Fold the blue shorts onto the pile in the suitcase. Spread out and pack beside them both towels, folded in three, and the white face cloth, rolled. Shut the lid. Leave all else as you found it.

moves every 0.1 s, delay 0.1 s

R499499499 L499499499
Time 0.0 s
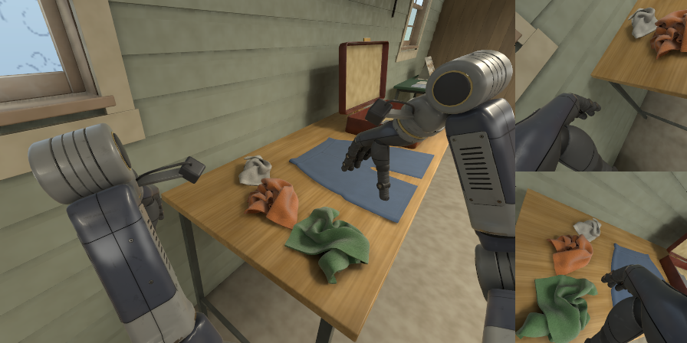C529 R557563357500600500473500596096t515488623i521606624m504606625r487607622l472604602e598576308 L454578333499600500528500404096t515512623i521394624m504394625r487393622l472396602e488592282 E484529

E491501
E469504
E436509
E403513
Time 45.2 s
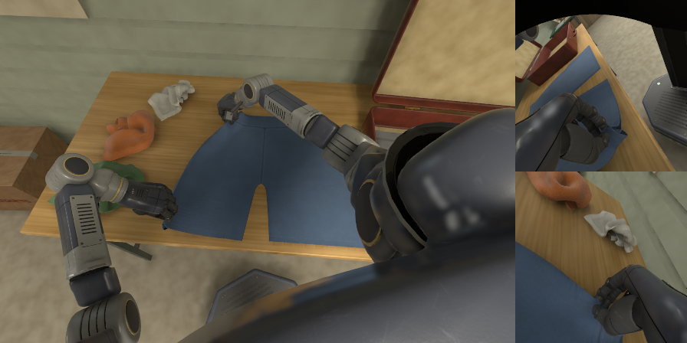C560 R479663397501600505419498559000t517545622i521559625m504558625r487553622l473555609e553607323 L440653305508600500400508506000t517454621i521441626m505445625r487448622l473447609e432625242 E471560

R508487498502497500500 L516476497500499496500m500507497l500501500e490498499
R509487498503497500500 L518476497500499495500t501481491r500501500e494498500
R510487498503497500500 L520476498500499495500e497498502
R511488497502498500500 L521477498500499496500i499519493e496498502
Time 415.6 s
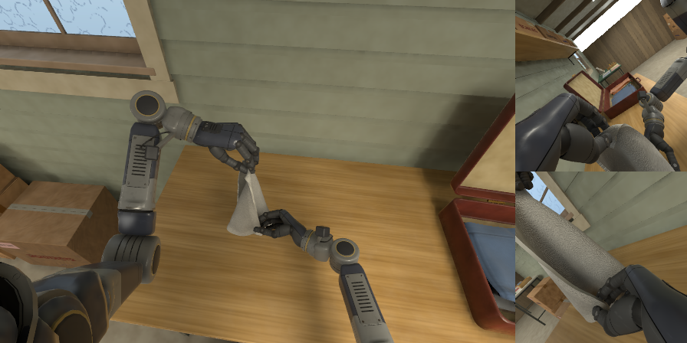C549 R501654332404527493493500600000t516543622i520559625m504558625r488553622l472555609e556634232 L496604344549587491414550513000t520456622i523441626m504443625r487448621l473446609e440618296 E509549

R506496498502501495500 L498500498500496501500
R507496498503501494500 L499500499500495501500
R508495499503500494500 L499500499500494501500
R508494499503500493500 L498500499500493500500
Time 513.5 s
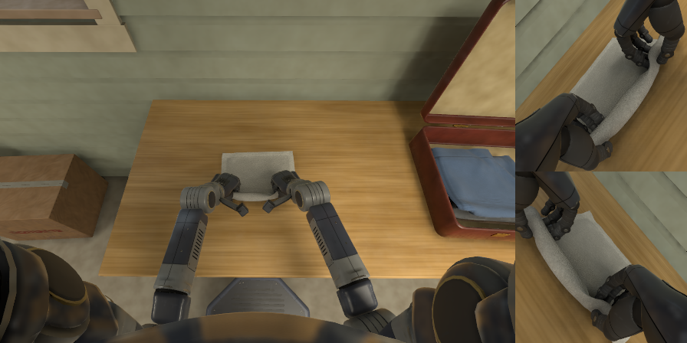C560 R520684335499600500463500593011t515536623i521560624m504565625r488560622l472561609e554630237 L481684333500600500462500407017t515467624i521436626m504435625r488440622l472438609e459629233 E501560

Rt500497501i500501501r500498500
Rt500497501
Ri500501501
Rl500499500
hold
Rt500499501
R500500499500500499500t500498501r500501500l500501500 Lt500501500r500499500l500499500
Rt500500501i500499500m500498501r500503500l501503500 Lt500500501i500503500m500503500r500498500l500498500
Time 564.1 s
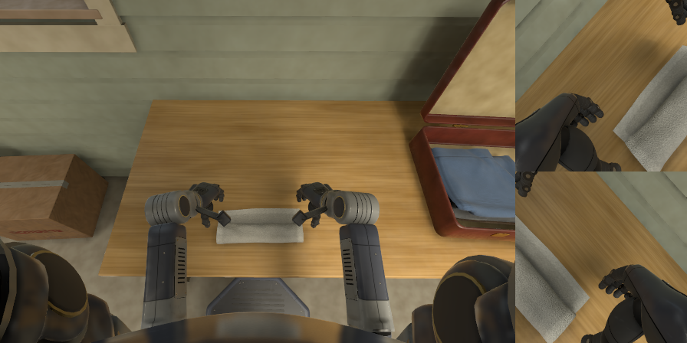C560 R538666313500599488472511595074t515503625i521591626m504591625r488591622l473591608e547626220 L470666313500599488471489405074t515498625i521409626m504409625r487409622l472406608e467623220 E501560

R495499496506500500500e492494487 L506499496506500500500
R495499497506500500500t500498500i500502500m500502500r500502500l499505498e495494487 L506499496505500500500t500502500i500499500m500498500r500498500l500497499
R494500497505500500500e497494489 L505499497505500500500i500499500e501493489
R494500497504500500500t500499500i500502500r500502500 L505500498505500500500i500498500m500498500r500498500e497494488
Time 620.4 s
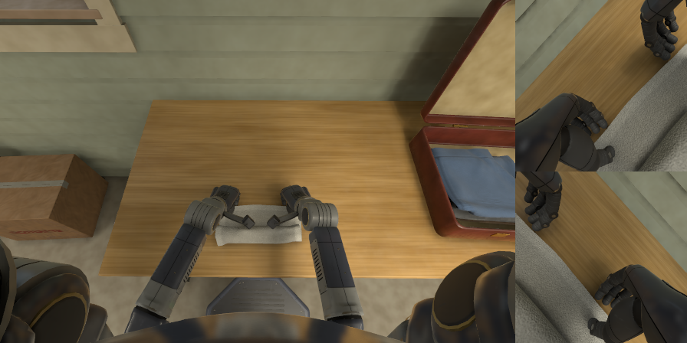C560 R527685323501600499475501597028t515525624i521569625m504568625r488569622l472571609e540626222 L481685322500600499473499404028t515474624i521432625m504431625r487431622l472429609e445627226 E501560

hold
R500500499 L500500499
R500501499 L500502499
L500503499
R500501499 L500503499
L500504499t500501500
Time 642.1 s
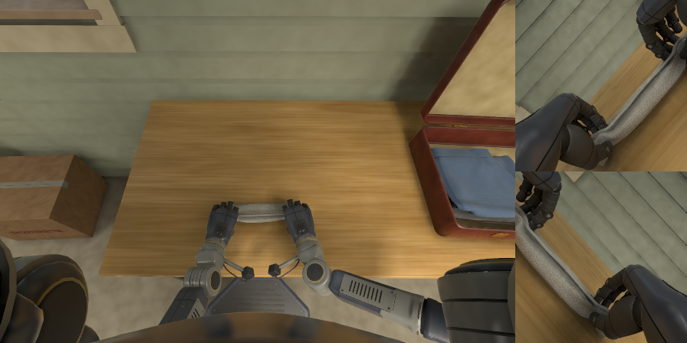C560 R526682317500584554473448581010t515534625i521559625m504559625r487555622l473557610e597616238 L482682315500584554472551419009t515464623i521441625m504440625r488444622l472442610e451616202 E501560

R500492501498500500500l500505500e501499498 L500492503498500500500r500501500
R499489503496501500500e502498497 L499489504496500500500t501493498l500501500
R499485504495501500500 L498485504495500500500t501495499i500503499r500502500
R499481504495501500500 L498482505495501500500t500497499
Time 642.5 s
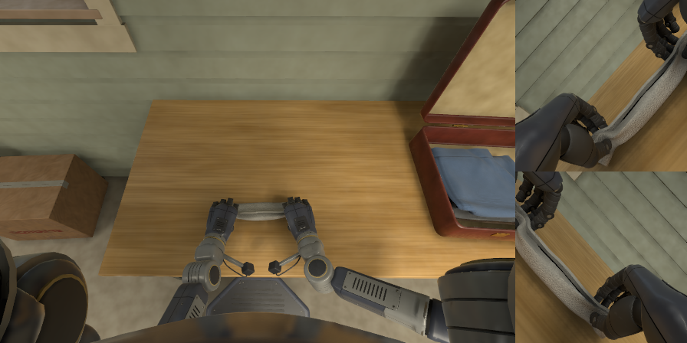C560 R526679317500586551473451583012t515534625i521560626m504560626r487560622l473562609e598616237 L482679317500586551472549417007t515463624i521441625m504441625r488444622l472443610e454615202 E501560

R498479504495501500500t500500499 L499479507495501500500t500498500i500502500m500501500
R498477505494501500500 L498478508494501500500t500499500
R497477505494501500500 L497478509494502500500t500499500i500501500l501501500
R497478505494501500500 L497478509494502500500r500501500e518502509
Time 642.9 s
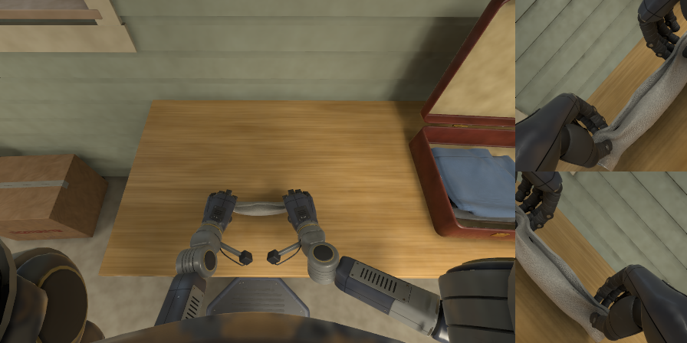C560 R526669320501591542475459588012t515534624i521560626m504560626r487560622l473563609e598615235 L481669320501591542470540413009t515465624i521441625m504441625r488446622l472444610e462614203 E501560

R495479505495502500500t500500501 L496479510494502500500m500501500e515505512
R492481504495504500500 L493481511495504500500e503510515
R488482503495506500500 L489481513495506500500t500499500
R483481502495508500500 L484481516495508500500l500501500
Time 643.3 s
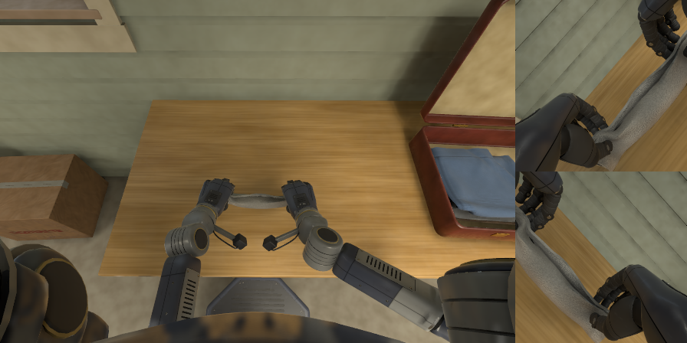C560 R524661321502594535478466591012t515533625i521560626m504560626r487560622l473563609e596617237 L479661324502594535467533412009t515465624i521441625m504441625r487447622l473445610e466616207 E501560

R478481501495509500500 L480482518496509500500
R475482500496511501500 L478482519496511500500r500501500
R473483499496513501500 L477482519496513500500m500501500
R471484499496513501500 L476483519496513501500
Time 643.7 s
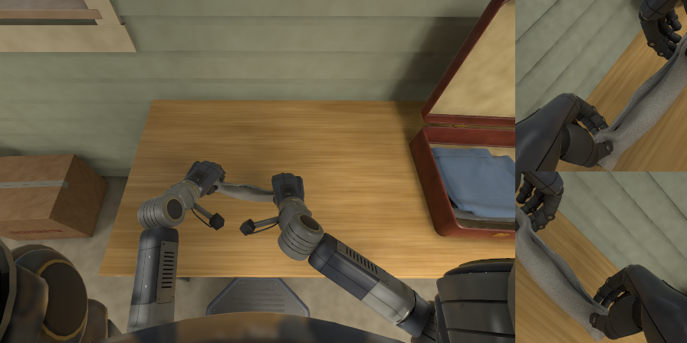C560 R516653322505596528492472596012t515533625i521560626m504560626r487560622l473563609e581626239 L471654331505596528455527415010t516466625i521441625m504442625r487447622l473445610e459625221 E501560

R469485498496513501500 L476485518496513501500i500502500
R469487497497513501500 L477487516496513501500
R470489497497512501500 L478488514497513501500
R472491497498511501500 L479490513498512501500t499498499m500501500l500501500
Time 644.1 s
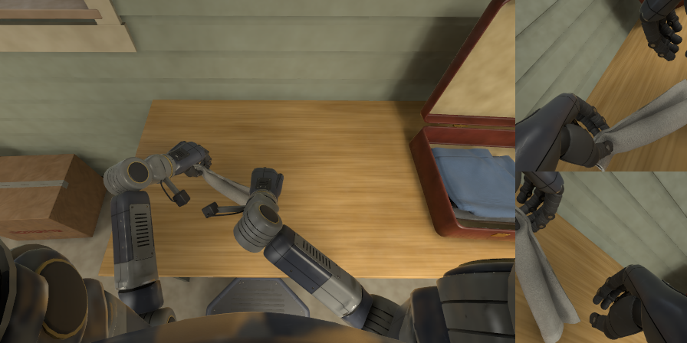C560 R503647321508597521512478597012t515533625i521560626m504560626r487560622l473563609e557631242 L462647339509597520438522425009t516466625i521441626m504442625r488448622l473446610e451630241 E501560

R474492496498511501500 L482491511498511501500
R475492496498510501500e459492501 L484492510498510501500
R475493496498510501500 L484492510498509501500
R476494496499510501500 L484492509499509501500
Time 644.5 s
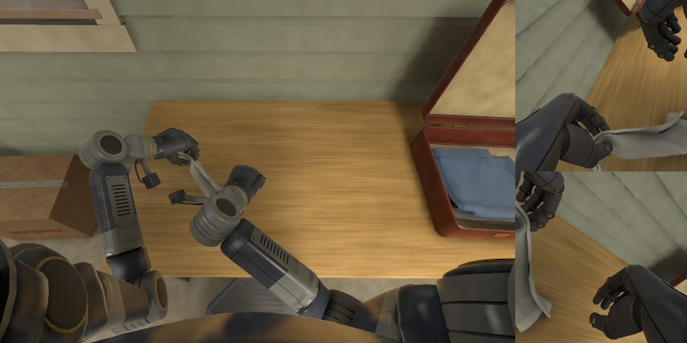C560 R491644320510598516528482594012t515533625i521560626m504560626r487560622l473563609e538629244 L453644345510598516425518436009t515466624i521441626m504443625r488448622l473446610e444630256 E501560

R477494497499510501500 L485493509499510501500
R477494497499509501500 L486494508499509501500
R477494497499509501500 L487495507499509501500
R478495496499508501500 L488495506499509501500
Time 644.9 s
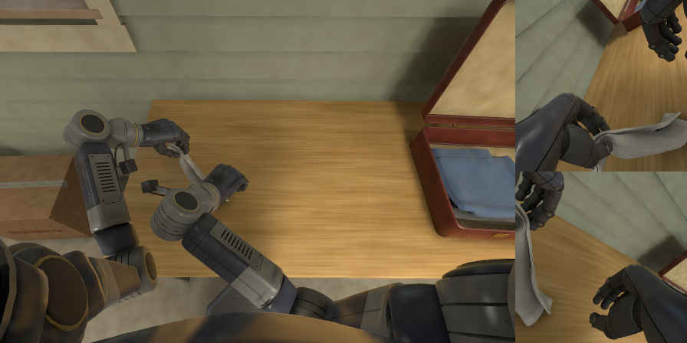C560 R479641319511599512544484589012t515533625i521560626m504560626r487560622l473563609e520622245 L445641349511599512416516448009t515466624i521441626m504443625r488448622l473447610e436626269 E501560

R479496496499508501500 L488496506499508501500
R480497497500508501500 L489496505500507501500
R481497497500507501500 L490496505500507501500
R482497496499506501500 L491497504500507501500e485491511
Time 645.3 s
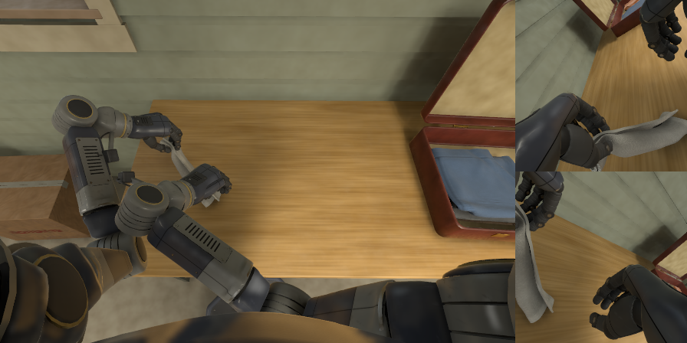C560 R470640318511599510553485583012t515533625i521560626m504560626r487560622l473563609e512617246 L440640352511599510411514458009t515466624i521441626m504443625r488448622l473447610e432624274 E501560

R483498497499506501500 L492498503500506501500e485492509
R485499497500506500500 L492498502500505500500
R487499497500505500500 L493498501500505500500
R501499499500500500500 L501499499500500500500
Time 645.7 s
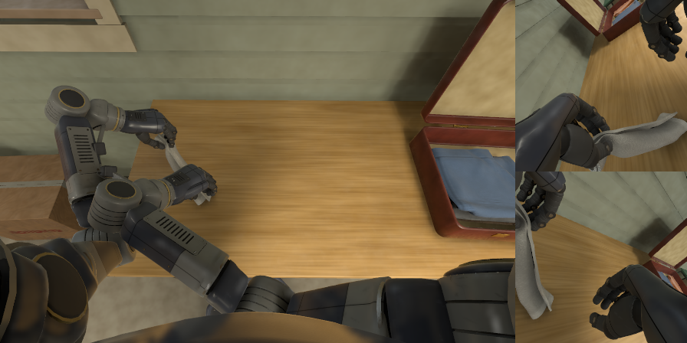C560 R463639317512599508561486578012t515533625i521560626m504560626r487560622l473563609e504611248 L436639354512599508407514466009t515466624i521441626m504443625r488448622l473447610e427620278 E501560

hold
hold
hold
hold
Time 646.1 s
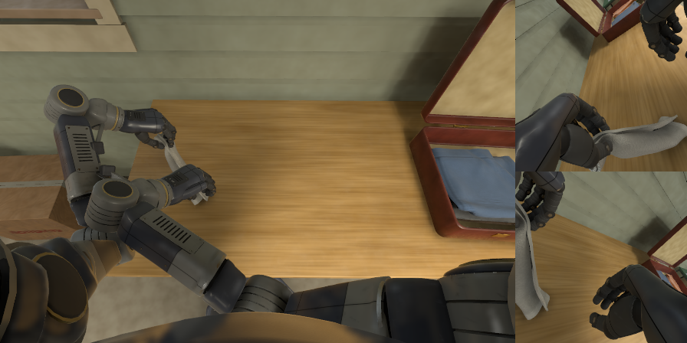C560 R463639317512599508561486578012t515534625i521560626m504560626r487560622l473563609e504611248 L436639354511599508407514466009t515466624i521441626m504443625r488448622l473447610e427620278 E501560

hold
hold
hold
hold
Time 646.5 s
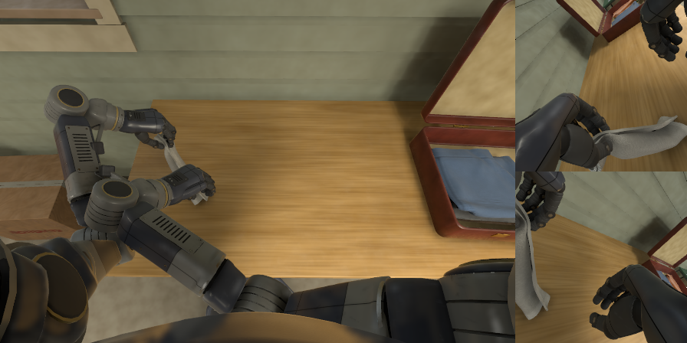C560 R463639317512599508561486578012t515534625i521560626m504560626r487560622l473563609e504611248 L436639354512599508407514466009t515466624i521441626m504443625r488448622l473447610e427620278 E501560

R503500499
R506499498500498500500t500499500r500501500 Lt500494499i500504499m500501500
R511498498500496500500t500498500i500502500m500502500r500502500l500502500 Lt501489497i499506498m500503499
R516498498500495500500 Lt501484495i499508497m500504498
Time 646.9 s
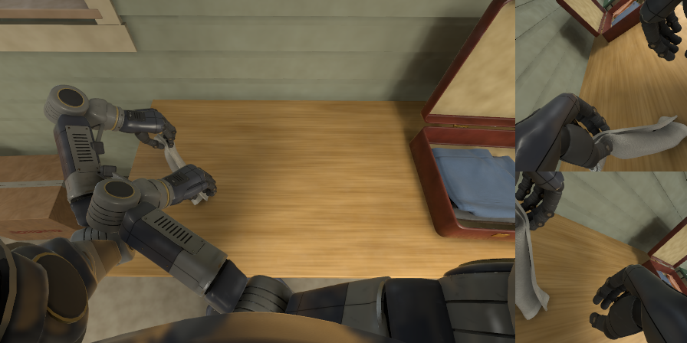C560 R464639317512599508560486579012t515533625i521560626m504560626r487560622l473563609e505612248 L436639354512599508407514466008t515466624i521442626m504443625r488448622l473447610e427620278 E501560

R520498498500494500500t500498500i500503500m500503500r500503500l500503500 Li499508497r500501500
R523497497500493500500
R525497496500493500500t500497500i500502500m500502500r500503500l500502500
R528497496500493500500i500502500l500502500
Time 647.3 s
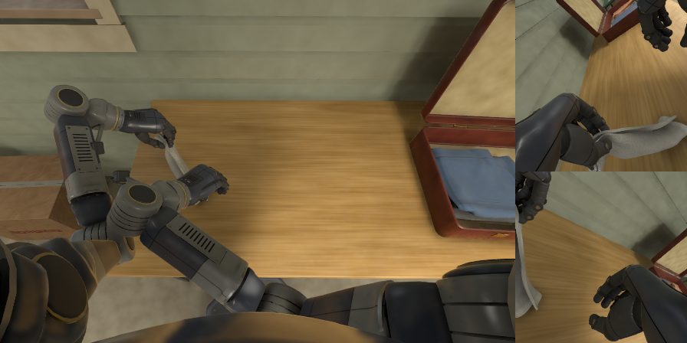C560 R471638316511599509553487584017t515531625i521563626m504563626r487563622l473566609e512618245 L436639354512599508407514466005t515463624i521442625m504444625r487448622l473447610e427620278 E501560

R531497495500492500500t500497500i500502500m500502500r500502500l500502500
R535497495500491500500i500503500m500503500r500503500l500503500
R537497495501490500500t500498500
R538497494501490500500t501497500i500503500m500503500r500503500l500503500
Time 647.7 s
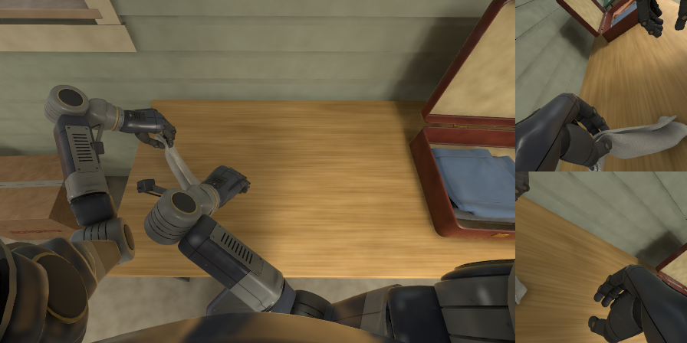C560 R485637314509599510542487590023t514528625i521566626m504566626r487566622l473568609e526625243 L436639354512599508407514466005t515463624i521442625m503443625r487448622l473447610e427620278 E501560

R540497493501490499500
R541497493502490498500t500496500i500503500m500503500r500503500l500503500
R540497493502490499500
R539497492502491499500t500497500i500503500m500503500r500503500l500503500
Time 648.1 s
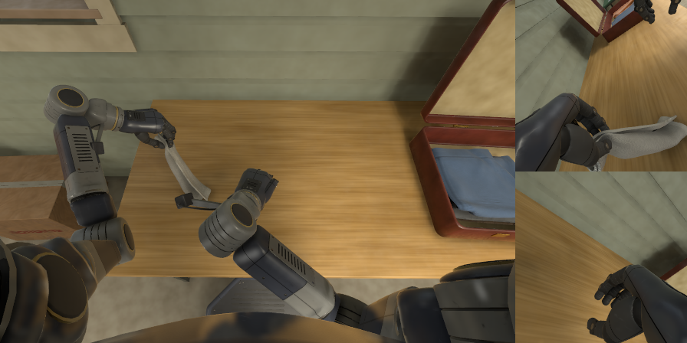C560 R501636312508599514527484595029t515525625i521569626m504569626r487569622l473571609e546630242 L436639354512599508407514466005t515463624i521442625m503443625r487448622l473447610e427620278 E501560

R539497492502492499500
R536497493502493499500t500497500i500503500m500503500r500503500l500503500
R533498493501493499500
R528498493501494499500t500498500i500502500m500502500r500502499l500502500
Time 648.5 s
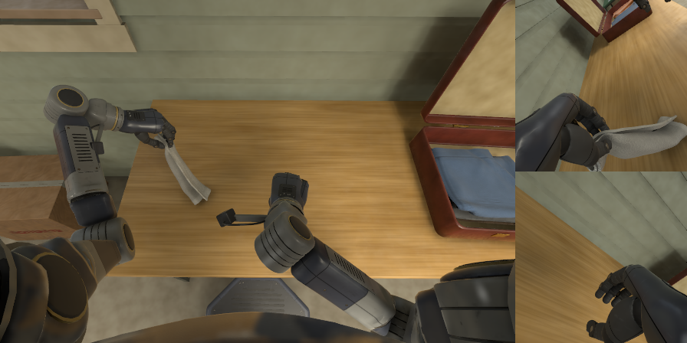C560 R517634309507598518514481597035t515522625i521572626m504572626r487573622l472575609e570629242 L436639354512599508407514466005t515463624i521442625m503443625r487448622l473447610e426620278 E501560

R523498495501495499500
R513499497l500501500
R504500498
hold
